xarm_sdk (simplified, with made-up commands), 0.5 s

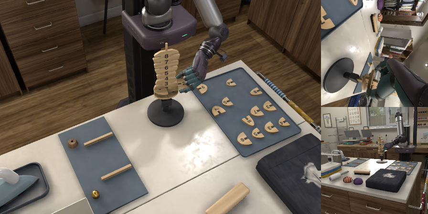R 461 -124 1038, -28 -77 -58, 94 -33 -2, 36, tips 14 12 124, 15 80 126, 6 45 62, -10 43 55, -22 42 51. Base. Camera 1210 -654 1950, -57 33 -75, 49 87 1
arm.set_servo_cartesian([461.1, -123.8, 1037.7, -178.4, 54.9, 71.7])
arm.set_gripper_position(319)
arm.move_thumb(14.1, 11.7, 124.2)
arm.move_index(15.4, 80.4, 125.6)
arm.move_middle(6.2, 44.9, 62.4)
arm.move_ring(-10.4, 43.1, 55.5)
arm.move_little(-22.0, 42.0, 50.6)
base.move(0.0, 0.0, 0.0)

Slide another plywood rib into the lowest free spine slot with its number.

arm.set_servo_cartesian([461.5, -124.8, 1037.0, -178.2, 59.7, 71.9])
arm.set_gripper_position(183)
arm.move_thumb(14.3, 23.9, 123.2)
arm.move_index(15.5, 67.9, 124.3)
arm.move_middle(6.3, 44.9, 62.3)
arm.move_ring(-10.6, 43.5, 55.3)
arm.move_little(-21.4, 41.3, 50.7)
base.move(0.0, -0.3, 0.0)
